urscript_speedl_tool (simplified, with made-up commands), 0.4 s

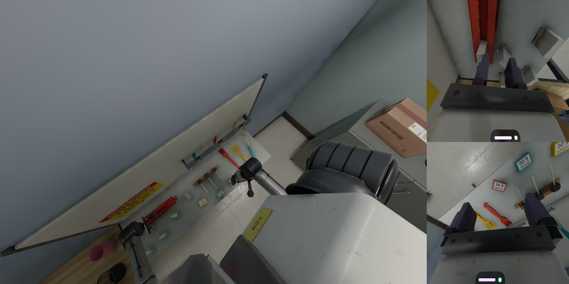R 159 826 93, -9 97 -21, -96 -14 -24, 94. L -386 946 -156, 0 100 0, 59 0 -81, 32. Base. Camera 1036, 0 93 36, 100 0 0

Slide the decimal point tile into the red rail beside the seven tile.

right: speedl(in_tool([0.000, 0.000, 0.000, 0.00, 0.00, 0.00]), a=5)
right: rq_move(0)
left: speedl(in_tool([0.072, 0.179, 0.013, -0.01, 0.01, 0.16]), a=5)
left: rq_move(168)
set_base([0.000, 0.000, 0.000])
